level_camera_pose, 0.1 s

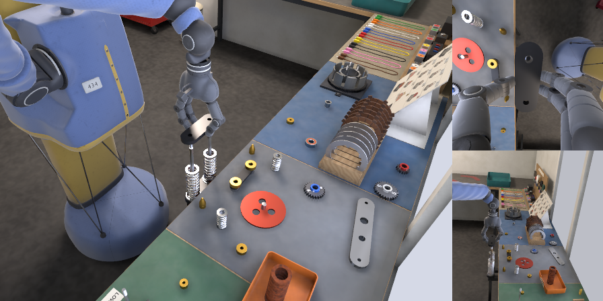R -54 599 746, 0 100 0, -82 0 57, 42, tips 0 -33 176, 15 31 178, -15 31 178. Base. Camera 782, 2 68 73, 100 -3 0
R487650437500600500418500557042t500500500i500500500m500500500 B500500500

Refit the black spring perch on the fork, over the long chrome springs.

R486651437500600500417499556027t500529489i500476492m500476493
